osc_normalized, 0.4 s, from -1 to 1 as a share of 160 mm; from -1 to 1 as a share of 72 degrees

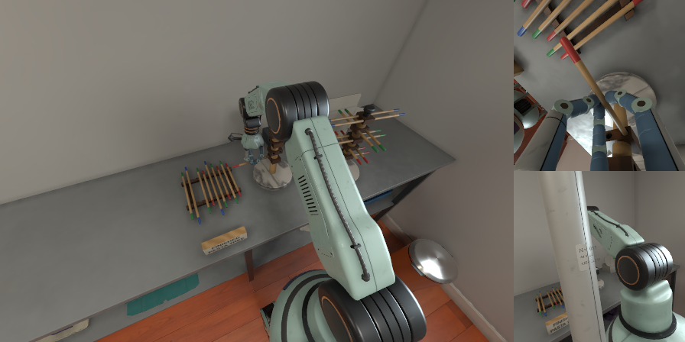R 584 -23 135, -17 4 -99, 49 -86 -11, 7, tips 0 -8 146, 16 9 147, -7 4 146. Base. Head -22 50. Camera 39 181 766, 59 -24 -77, -38 -93 0

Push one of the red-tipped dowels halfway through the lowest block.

[0.003, -0.086, 0.000, 0.000, 0.000, 0.000, 1.00, 0.000, 0.000, 0.000, 0.000, 0.000, 0.000, 0.000, 0.000, 0.000, 0.000, 0.000, 0.000, 0.000, 0.000]
